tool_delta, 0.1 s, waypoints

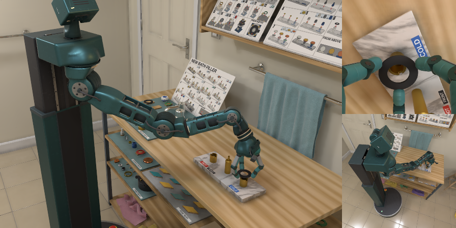R 302 811 1195, 0 100 0, -89 0 45, 54, tips 0 -36 152, 30 17 152, -30 17 152. Base. Camera 899, 1 42 91, 100 -1 0

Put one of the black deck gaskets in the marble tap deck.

R500500502500500501485t500503499i498499500m501499499 B500500499
